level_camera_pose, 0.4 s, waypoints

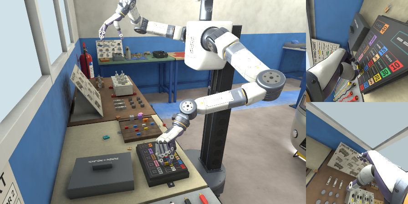R -241 91 1172, 0 100 0, -98 0 -19, 96, tips 15 -12 123, 21 106 124, 4 106 125, -13 107 122, -28 104 102. L 53 497 582, 7 87 -48, 95 9 29, 3, tips 15 -37 123, 15 -64 125, 7 -45 63, -10 -43 56, -22 -42 51. Base. Camera 1352, 0 39 92, 100 0 0
R440523543500600500402500481096t500500500i500500500m500500500r500500500l500500500 L513624395507587452595509529003t500500500i500500500m500500500r500500500l500500500 B500500500

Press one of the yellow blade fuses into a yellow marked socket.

L513624395507587452595509530008t500504500i500496500
